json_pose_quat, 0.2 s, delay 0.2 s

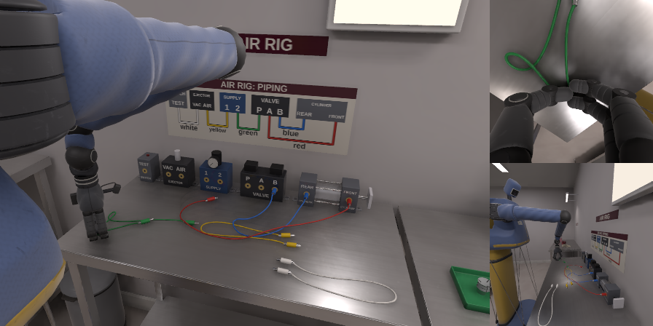R 534 103 3, 0 0 -100, -77 -64 0, 0, tips 0 -9 159, 15 6 160, -15 4 160. Base. Camera -143 -530 636, 88 23 -43, 25 -97 1
{"arm": {"position": [0.534, 0.103, 0.003], "rotation": [0.002, 0.906, -0.423, 0.002], "gripper": 0.000, "thumb": [0.000, -0.009, 0.159], "index": [0.015, 0.006, 0.160], "middle": [-0.015, 0.004, 0.160]}, "base": [0.000, 0.000, 0.000]}

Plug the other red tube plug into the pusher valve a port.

{"arm": {"gripper": 0.022, "thumb": [0.000, -0.024, 0.159], "index": [0.015, 0.022, 0.160], "middle": [-0.015, 0.022, 0.160]}}
